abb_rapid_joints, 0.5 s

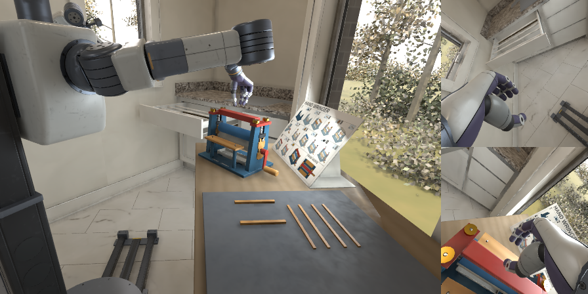R joints 111 54 -109 97 70 -67 62, 636 -307 1093, 0 0 -100, 97 -24 0, 36, tips 15 21 124, 24 72 125, 6 73 125, -10 40 66, -22 39 59. L joints 93 73 -57 119 77 -100 51, 471 350 1219, 0 0 -100, -98 -20 0, 42, tips 15 -18 125, 21 -75 125, 4 -76 125, -12 -76 122, -27 -78 109. Torso joints 729. Base. Camera -301 -707 1258, 83 43 -35, 47 -88 4
T_ROB_R: MoveAbsJ [111.3,53.7,-109.3,96.6,69.6,-66.8,62.0], vmax, fine, tool0;
T_ROB_R: g_MoveTo 36.2;
T_ROB_R: Set_thumb [15.0,21.2,124.4];
T_ROB_R: Set_index [23.7,72.0,125.2];
T_ROB_R: Set_middle [6.3,72.6,125.1];
T_ROB_R: Set_ring [-9.9,40.1,66.3];
T_ROB_R: Set_little [-21.6,39.1,59.3];
T_ROB_L: MoveAbsJ [93.4,73.3,-57.3,119.1,77.4,-100.0,51.3], vmax, fine, tool0;
T_ROB_L: g_MoveTo 42.1;
T_ROB_L: Set_thumb [15.2,-18.4,124.6];
T_ROB_L: Set_index [21.1,-75.2,125.2];
T_ROB_L: Set_middle [4.2,-75.8,125.3];
T_ROB_L: Set_ring [-12.4,-75.9,121.7];
T_ROB_L: Set_little [-27.4,-78.0,108.8];
Set_torso [728.8];
Set_base [0.0,0.0,0.0];

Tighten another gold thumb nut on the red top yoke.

T_ROB_R: MoveAbsJ [111.0,63.9,-108.1,94.3,84.3,-56.2,25.0], vmax, fine, tool0;
T_ROB_R: g_MoveTo 36.5;
T_ROB_R: Set_thumb [15.4,21.1,124.2];
T_ROB_R: Set_index [23.6,72.2,124.9];
T_ROB_R: Set_middle [6.0,73.2,125.4];
T_ROB_R: Set_ring [-9.8,40.6,66.4];
T_ROB_R: Set_little [-21.4,39.2,59.4];
T_ROB_L: MoveAbsJ [93.5,73.2,-57.3,119.1,77.4,-100.1,51.3], vmax, fine, tool0;
T_ROB_L: g_MoveTo 42.3;
T_ROB_L: Set_thumb [15.6,-17.6,124.2];
T_ROB_L: Set_index [20.8,-74.6,125.8];
T_ROB_L: Set_ring [-12.4,-75.7,121.7];
Set_base [0.1,0.0,0.0];
